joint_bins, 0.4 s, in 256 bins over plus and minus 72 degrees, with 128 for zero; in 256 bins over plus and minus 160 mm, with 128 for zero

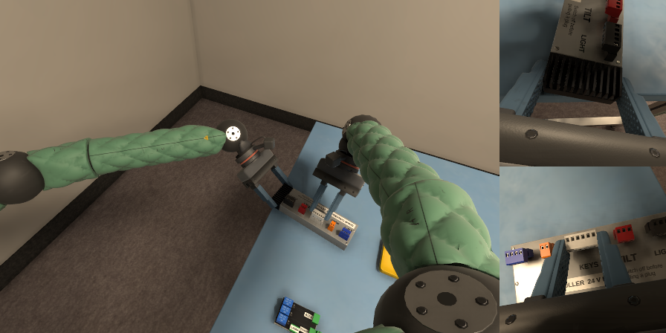R joints -61 130 33 71 138 -102 -155, 756 -593 57, -60 24 -77, 38 93 -1, 30. L joints 77 -12 -81 49 -59 60 -66, 807 -485 19, -31 -76 -57, -93 37 0, 70. Torso joints 516. Camera 344 -508 637, 65 16 -74, 26 -97 2

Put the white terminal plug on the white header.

127 128 128 128 128 129 128 0 128 128 128 128 128 128 128 138 128
